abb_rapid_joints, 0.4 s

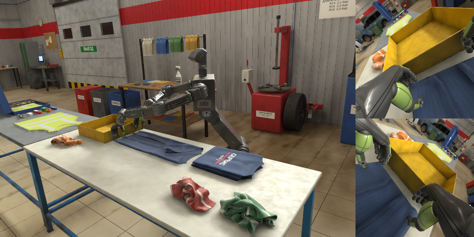R joints 78 5 -94 79 40 -78 96, 558 59 55, 3 9 -100, 98 -21 1, 43, tips 15 18 124, 21 76 125, 5 76 125, -12 77 121, -28 79 109. L joints 76 33 -85 52 97 -46 -15, 663 223 47, -6 -9 -99, -88 48 1, 44, tips 15 -17 124, 21 -76 125, 4 -76 125, -12 -77 122, -27 -79 110. Torso joints 404. Base. Camera -47 2042 729, 13 -95 -29, -99 -12 -6
T_ROB_R: MoveAbsJ [77.5,5.2,-94.4,79.1,40.4,-77.7,95.7], vmax, fine, tool0;
T_ROB_R: g_MoveTo 43.4;
T_ROB_R: Set_thumb [15.0,18.1,123.9];
T_ROB_R: Set_index [20.9,76.4,125.1];
T_ROB_R: Set_middle [4.5,76.5,125.2];
T_ROB_R: Set_ring [-12.4,77.2,121.4];
T_ROB_R: Set_little [-27.7,79.0,109.2];
T_ROB_L: MoveAbsJ [75.7,33.3,-85.3,52.1,97.4,-45.5,-15.0], vmax, fine, tool0;
T_ROB_L: g_MoveTo 44.0;
T_ROB_L: Set_thumb [15.1,-17.4,124.1];
T_ROB_L: Set_index [20.9,-76.3,125.3];
T_ROB_L: Set_middle [4.0,-76.5,125.1];
T_ROB_L: Set_ring [-12.5,-76.6,121.9];
T_ROB_L: Set_little [-27.4,-79.2,109.6];
Set_torso [403.5];
Set_base [0.0,0.0,0.0];

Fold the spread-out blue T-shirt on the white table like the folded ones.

T_ROB_R: MoveAbsJ [76.0,4.4,-96.4,77.3,39.2,-75.6,97.0], vmax, fine, tool0;
T_ROB_R: g_MoveTo 43.7;
T_ROB_R: Set_thumb [15.1,17.7,123.9];
T_ROB_R: Set_index [20.8,76.1,125.1];
T_ROB_R: Set_middle [4.5,76.6,125.2];
T_ROB_R: Set_ring [-12.4,77.0,121.4];
T_ROB_R: Set_little [-27.6,78.8,109.2];
T_ROB_L: MoveAbsJ [73.8,31.4,-84.3,48.4,98.2,-44.6,-17.9], vmax, fine, tool0;
T_ROB_L: g_MoveTo 44.3;
T_ROB_L: Set_thumb [15.2,-17.1,124.1];
T_ROB_L: Set_index [20.8,-76.0,125.3];
T_ROB_L: Set_middle [4.0,-76.8,125.1];
T_ROB_L: Set_ring [-12.5,-76.4,121.9];
T_ROB_L: Set_little [-27.4,-79.0,109.6];
Set_base [0.0,-0.1,0.0];
